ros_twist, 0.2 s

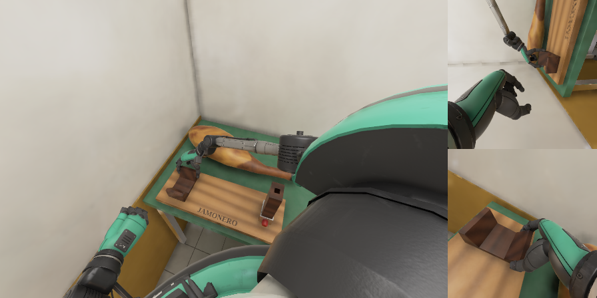R 519 -180 62, -12 20 -97, 82 57 1, 74, tips 16 3 125, 24 92 126, 6 92 125, -10 43 56, -22 42 51. L 374 65 211, 80 8 -60, -24 95 -19, 20, tips 15 -23 124, 15 -71 125, 7 -44 74, -10 -40 66, -22 -39 59. Base. Head -36 48. Camera 64 -46 724, 54 -39 -74, -59 -81 0

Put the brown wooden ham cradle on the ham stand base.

right_twist: {linear: {x: -0.001, y: 0.002, z: -0.004}, angular: {x: 0.00, y: 0.00, z: 0.00}}
right_gripper: {position: 0.059}
right_thumb: {thumb_x: -0.005, thumb_y: -0.090, thumb_z: 0.025}
right_index: {index_x: -0.001, index_y: 0.048, index_z: 0.002}
right_middle: {middle_x: 0.002, middle_y: 0.048, middle_z: 0.014}
right_ring: {ring_x: 0.000, ring_y: 0.000, ring_z: 0.000}
right_little: {little_x: 0.000, little_y: 0.000, little_z: 0.000}
left_twist: {linear: {x: 0.000, y: 0.000, z: 0.000}, angular: {x: 0.00, y: 0.00, z: 0.00}}
left_gripper: {position: 0.020}
left_thumb: {thumb_x: 0.000, thumb_y: 0.000, thumb_z: 0.000}
left_index: {index_x: 0.000, index_y: 0.000, index_z: 0.000}
left_middle: {middle_x: 0.000, middle_y: 0.000, middle_z: 0.000}
left_ring: {ring_x: 0.000, ring_y: 0.000, ring_z: 0.000}
left_little: {little_x: 0.000, little_y: 0.000, little_z: 0.000}
cmd_vel: {linear: {x: 0.000, y: 0.000}, angular: {z: 0.00}}
head: {pan: 0.00, tilt: 0.00}
